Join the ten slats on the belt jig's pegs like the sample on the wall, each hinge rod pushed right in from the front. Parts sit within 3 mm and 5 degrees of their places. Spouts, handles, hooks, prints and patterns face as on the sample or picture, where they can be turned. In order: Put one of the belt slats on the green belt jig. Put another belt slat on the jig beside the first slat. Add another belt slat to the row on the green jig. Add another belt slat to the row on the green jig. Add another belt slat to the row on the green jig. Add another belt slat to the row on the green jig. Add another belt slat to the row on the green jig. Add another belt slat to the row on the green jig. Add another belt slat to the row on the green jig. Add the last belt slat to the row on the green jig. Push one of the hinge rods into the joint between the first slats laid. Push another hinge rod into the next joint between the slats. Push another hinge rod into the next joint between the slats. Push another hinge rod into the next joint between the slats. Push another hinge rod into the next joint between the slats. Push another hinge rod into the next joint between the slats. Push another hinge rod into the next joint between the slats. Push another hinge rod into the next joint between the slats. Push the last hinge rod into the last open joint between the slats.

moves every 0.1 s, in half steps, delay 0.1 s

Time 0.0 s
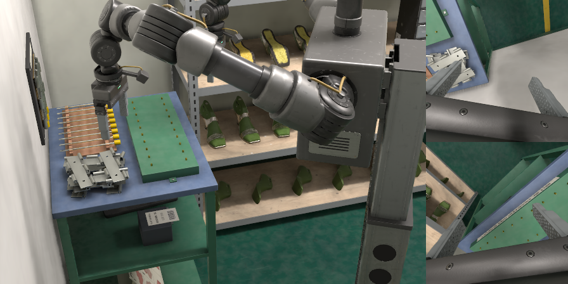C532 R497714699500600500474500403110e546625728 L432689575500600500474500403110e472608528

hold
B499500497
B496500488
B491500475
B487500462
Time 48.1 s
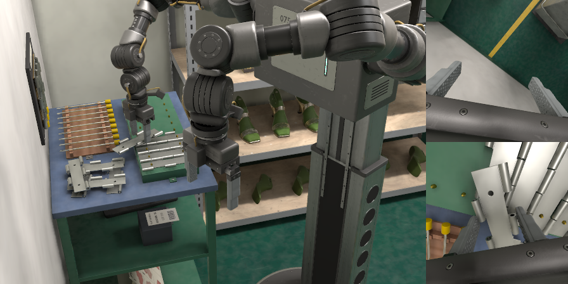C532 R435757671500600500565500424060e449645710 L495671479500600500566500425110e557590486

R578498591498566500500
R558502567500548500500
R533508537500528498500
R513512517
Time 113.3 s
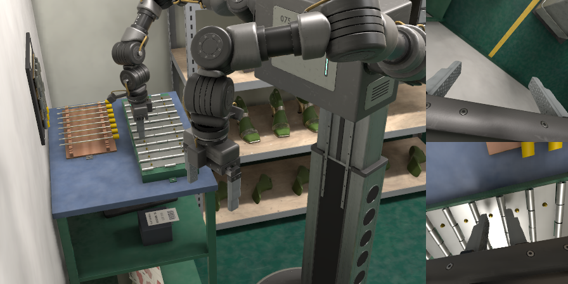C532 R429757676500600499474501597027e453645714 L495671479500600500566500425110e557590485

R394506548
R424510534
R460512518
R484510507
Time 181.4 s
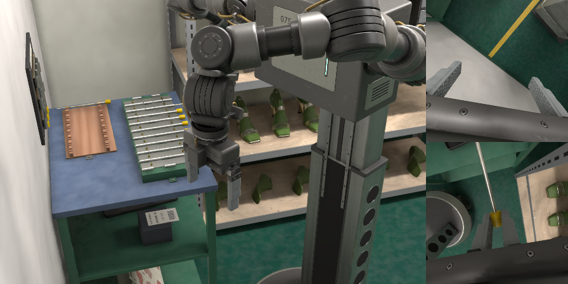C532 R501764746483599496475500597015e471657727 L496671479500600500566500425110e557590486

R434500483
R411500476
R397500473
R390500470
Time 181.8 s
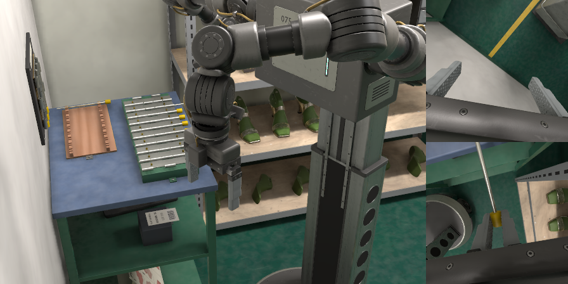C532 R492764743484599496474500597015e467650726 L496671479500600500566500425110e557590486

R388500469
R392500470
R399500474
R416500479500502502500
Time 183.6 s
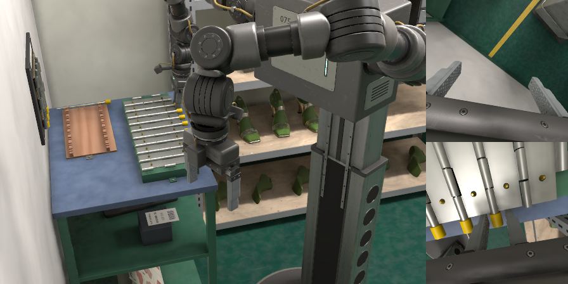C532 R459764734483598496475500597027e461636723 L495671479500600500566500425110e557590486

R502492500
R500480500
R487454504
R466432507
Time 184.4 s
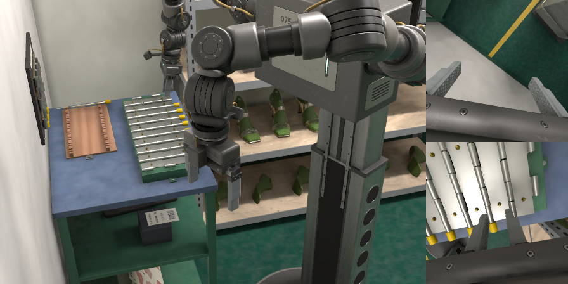C532 R447750737483598496475500597027e461622721 L496671479500600500566500425110e557590486

R352498534
R352500534
R365500532
R378500527502498500500
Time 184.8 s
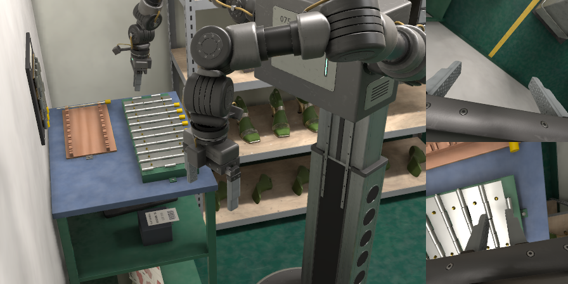C532 R418749744483599495475500597027e459628721 L495671479500600500566500425110e557590486

R402500523
R431500519
R459504512500502500500
R470506508
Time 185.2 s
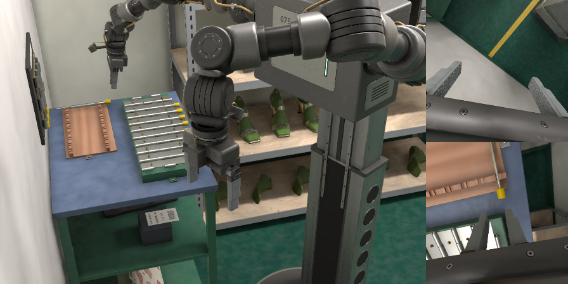C532 R398748748483599495474500597027e457647718 L495671479500600500566500425110e557590486

R469500502e462574433
R473496501502498500500e475546452
R484494499e488520477
Re499506496
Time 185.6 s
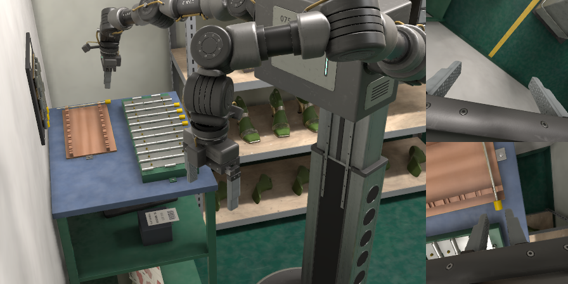C532 R391749749484599495475501597027e451661706 L495671479500600500566500425110e557590485

R502500502
hold
hold
R500502500
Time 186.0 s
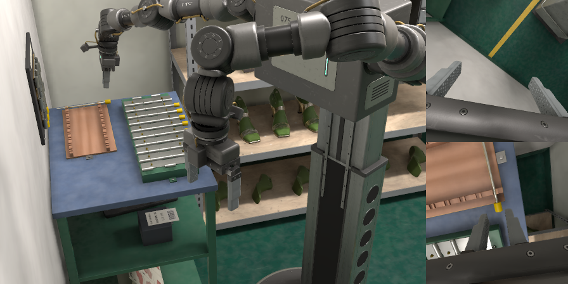C532 R391748749483599495475500597027e450661706 L496671479500600500566500425110e557590485

R500510500e500510500 L500510498e500510500
R502526500e500526500 L500526500e500526500
R502542500e500542500 L502544500e500542498
R500552500e501554496 L500552500e500550498
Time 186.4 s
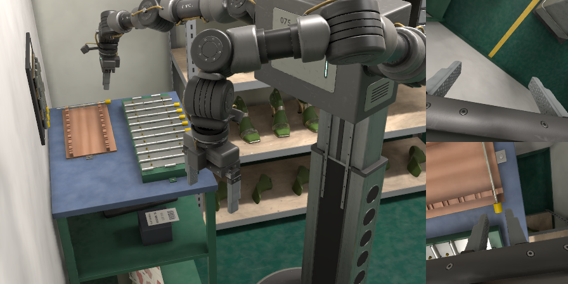C532 R391751749483599495475500597027e451664706 L495674479500600500566500425110e557592485

R498554500e501556496 L500554500e500552498
R498546500e500548500 L500548500e500548500
R500530500e499530506 L500532500e501536504
R502514500 L502514500
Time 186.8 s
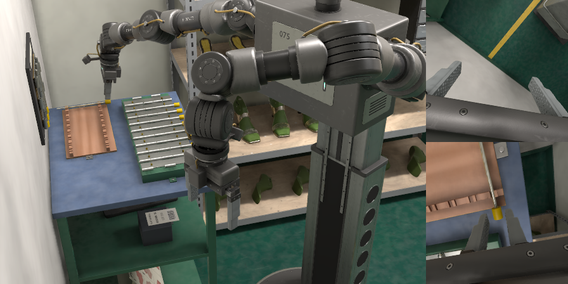C532 R391761749484599495475500597027e451674706 L495684479500600500566500425110e557602485

L502502500
hold
hold
hold
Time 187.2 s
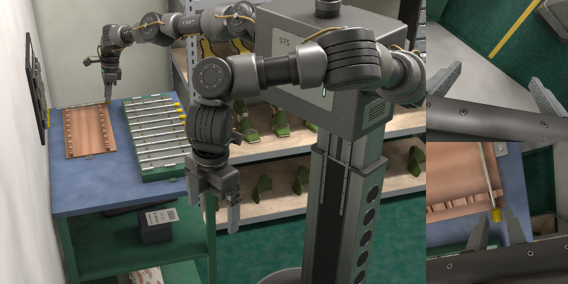C532 R391763749483598495475500597027e451676706 L495686479500600500566500425110e557604486

hold
R500502500
R500504500
R500512500
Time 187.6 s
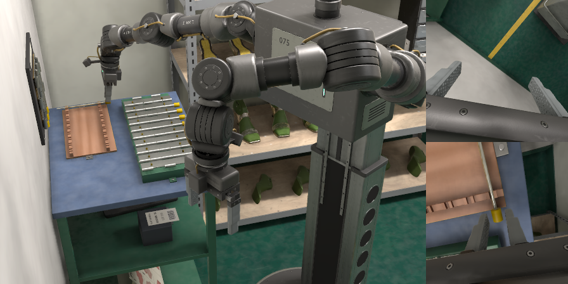C532 R391763749483599495475500597027e451676706 L495686479500600500566500425110e557604486

R500518500
R500520500
R500516500
R502510500e504500503
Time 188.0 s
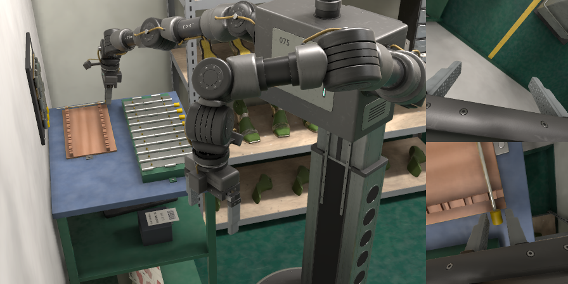C532 R391766749484599495475500597027e451680705 L495686479500600500566500425110e557604486

Re502490509
hold
hold
hold
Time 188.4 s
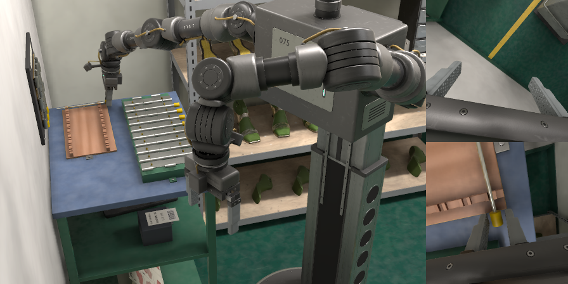C532 R391768749484599495475500597027e452680706 L495686479500600500566500425110e557604486

R498500500500500500480
R500500500
hold
hold
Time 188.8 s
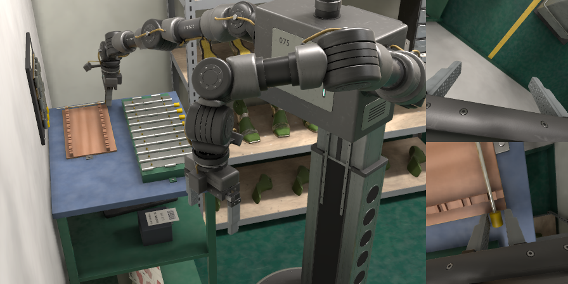C532 R391768749484599495475500597016e452680706 L495686479500600500566500425110e557604486

hold
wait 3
R500492500
R500480500
R504462501
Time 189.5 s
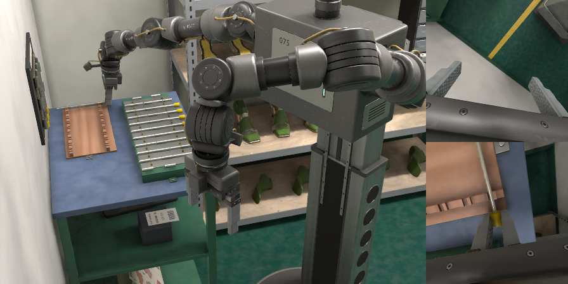C532 R391766749483599496475500597015e451678707 L495686479500600500566500425110e557604486

R512452502
R530460502
R544474497
R550484494
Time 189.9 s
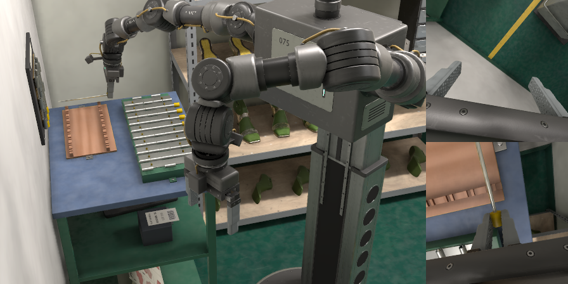C532 R395760750484599496475500597015e454666714 L495686479500600500566500425110e557604486

R568490487
R602498480
R634498474
R657498470e533414517
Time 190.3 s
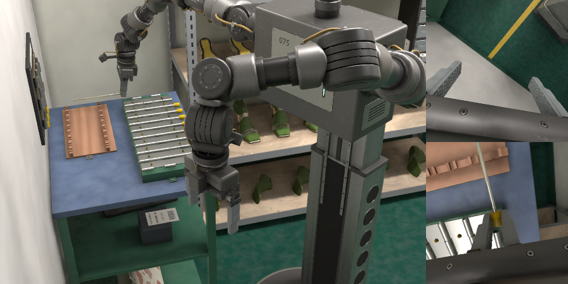C532 R414758747483599496475499597015e461641722 L495686479500600500566500425110e557604486

R664498474
R664502486
R656502503
R653502521
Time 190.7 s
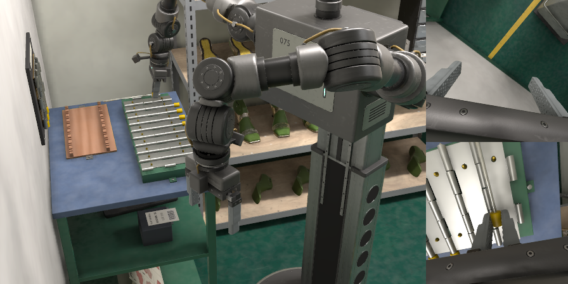C532 R446758744483598496475500597015e466631724 L496686479500600500566500425110e557604486

R645502529
R648502536
R644502537e482586500
R640500536e482622498
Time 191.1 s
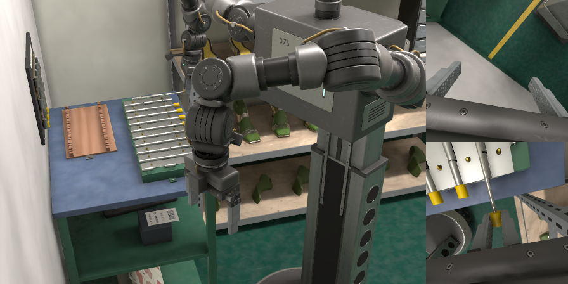C532 R475758751483598496475500597015e465639725 L496686479500600500566500425110e557604486

R634502533e505642507
R617508528e530628514
R597518524e549600522
R562528515e543562519
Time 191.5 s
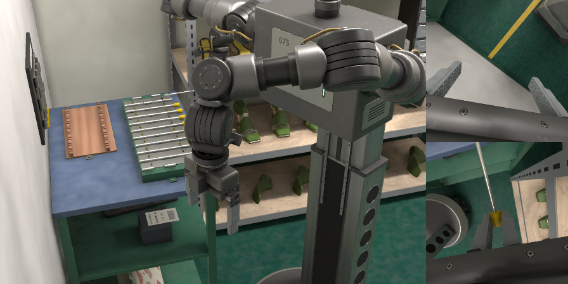C532 R496759757484599495475500597015e466659726 L495686479500600500566500425110e557604485

R531532506e528534512
R508526502e511512504
R500512500e505502503
hold
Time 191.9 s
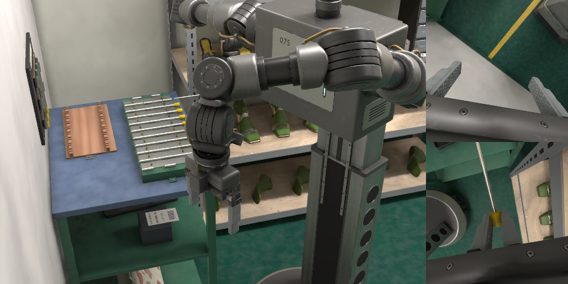C532 R503764758483599495475500597015e473668729 L495686479500600500566500425110e557604486

hold
hold
R498500500
R492500498
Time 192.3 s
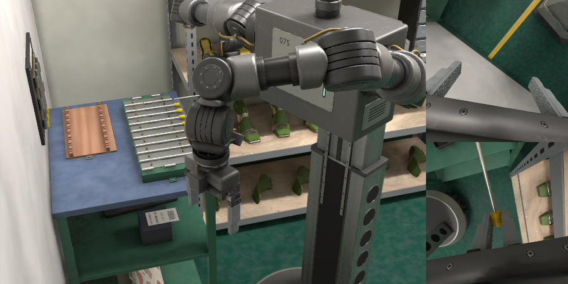C532 R503764758484599495475500597015e473667729 L496686479500600500566500425110e557604486

R484500497
R480500496
R483500494e494478501
R489500496e498486502
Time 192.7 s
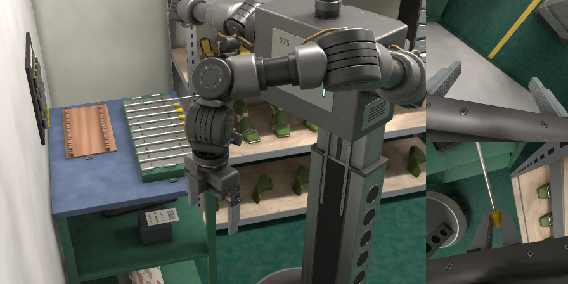C532 R499765758483599495475500597015e471665729 L495686479500600500566500425110e557604486

Re496490499
hold
hold
hold
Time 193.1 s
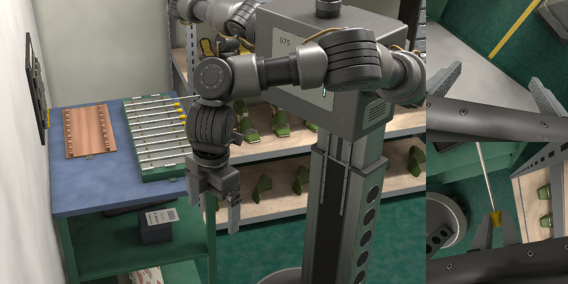C532 R499764758483599495475500597015e471664729 L495686479500600500566500425110e557604486

hold
R492500498
R483500494
R459500490
R436500483
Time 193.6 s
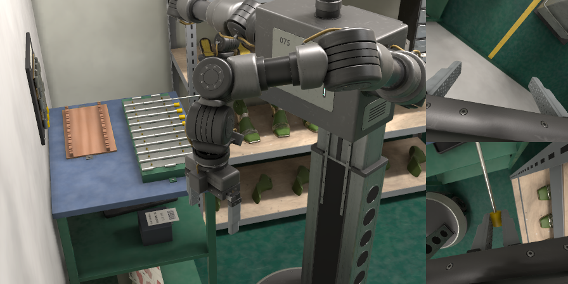C532 R497764757483599496475500597015e469662728 L496686479500600500566500425110e557604486

R413500476
R397500473
R392500470
R389500472
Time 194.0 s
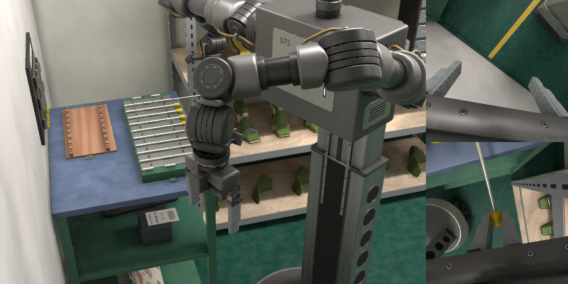C532 R481764753484599496475500597015e463651724 L496686479500600500566500425110e557604486

R393500472
R401500474
R417500477
R438500483
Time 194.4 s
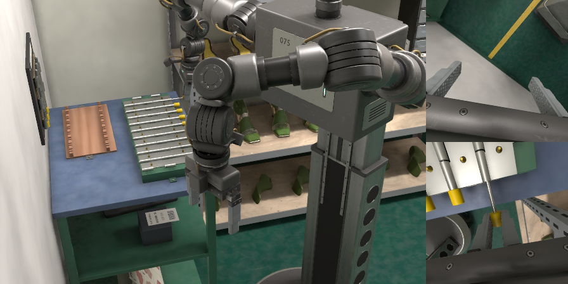C532 R463764748484599495475500597015e460642721 L496686479500600500566500425110e557604486

R459500490
R475500493
hold
R492500498
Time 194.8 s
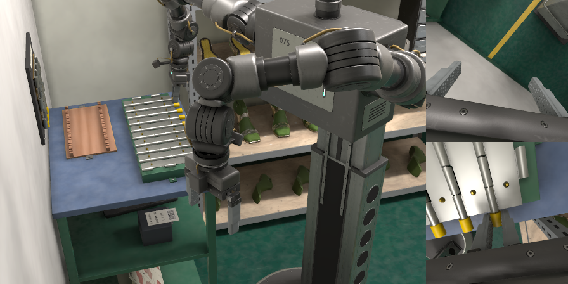C532 R456764746484599495475500597015e459641720 L496686479500600500566500425110e557604486

hold
hold
R496500499500500502510
R500500500500500502512
hold
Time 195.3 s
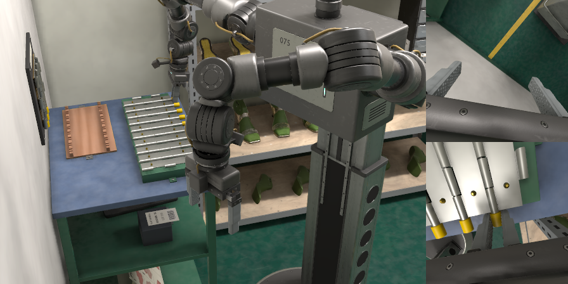C532 R456764746484599495475500597018e459641720 L496686479500600500566500425110e557604486

R502500500500500500500
hold
R502498500
R504492501
R504482501
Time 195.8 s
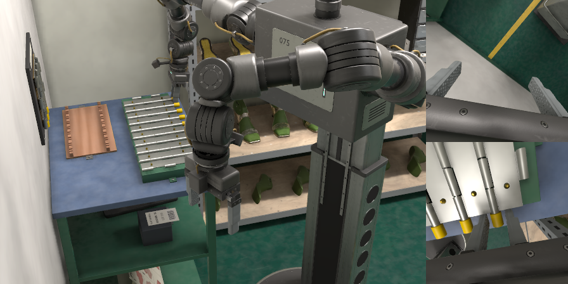C532 R456764746483599495475500597027e459641720 L496686479500600500566500425110e557604486

R502456500
R492430498500500498500
R461402490502500492500
R425390479503500486500
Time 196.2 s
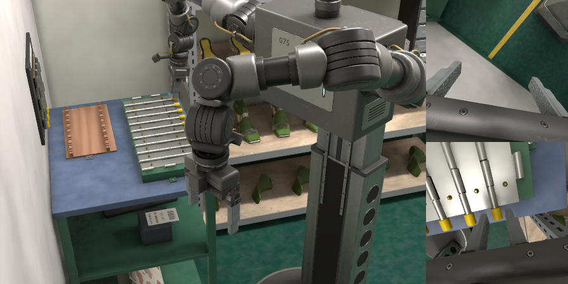C532 R455754746484599496475500597027e457629716 L495686479500600500566500425110e557604486

R390394470506500481500
R374410467506500479523
R397438473504500482500
R440468484502500488500
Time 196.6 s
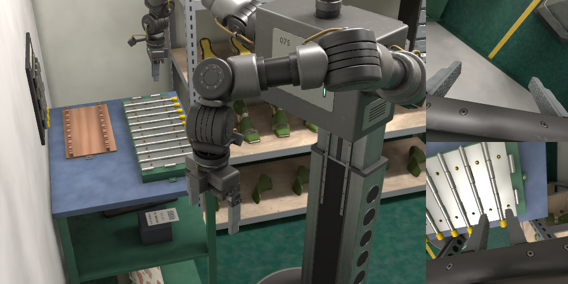C532 R434734740497600499475500597039e453613704 L495686479500600500566500425110e557604486

R475488495
hold
hold
hold
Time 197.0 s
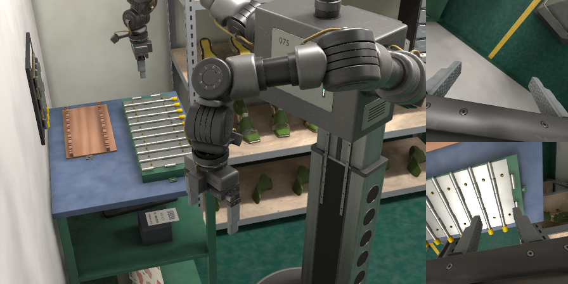C532 R429732739500600500475500597050e452613703 L495686479500600500566500425110e557604486

hold
hold
hold
hold
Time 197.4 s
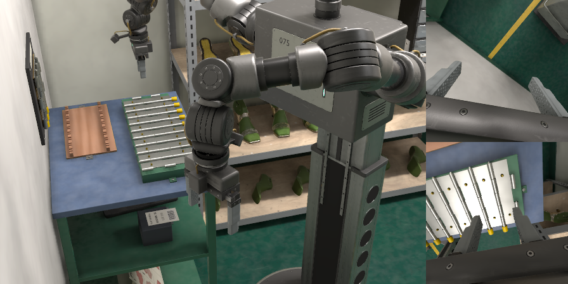C532 R429732739500600500475500597050e452613703 L495686479500600500566500425110e557604486

hold
hold
hold
hold
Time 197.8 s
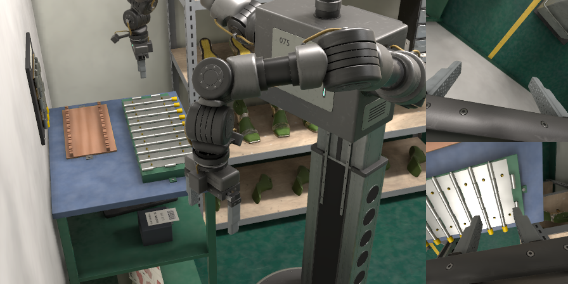C532 R429732739500600500475500597050e452613703 L495686479500600500566500425110e557604486

hold
hold
hold
hold
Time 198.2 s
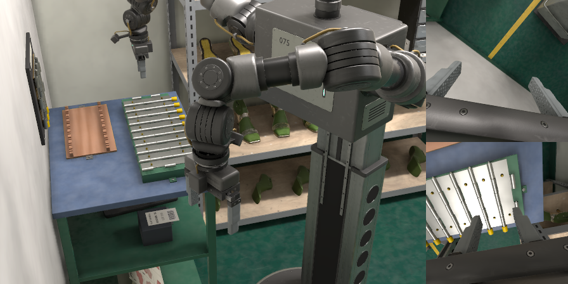C532 R429732739500600500475500597050e452613703 L495686479500600500566500425110e557604486

done
